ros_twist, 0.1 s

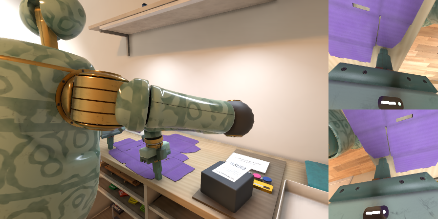R 358 -169 13, -1 -13 -99, 99 -17 1, 0. L 418 200 13, 3 15 -99, -99 16 -1, 0. Base. Camera -89 -533 394, 78 58 -21, 59 -80 -1

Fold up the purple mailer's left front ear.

right_twist: {linear: {x: 0.003, y: 0.029, z: 0.010}, angular: {x: 0.00, y: 0.00, z: 0.00}}
right_gripper: {position: 0.000}
left_twist: {linear: {x: -0.009, y: -0.052, z: 0.026}, angular: {x: 0.00, y: 0.00, z: 0.00}}
left_gripper: {position: 0.000}
cmd_vel: {linear: {x: 0.000, y: 0.000}, angular: {z: 0.00}}
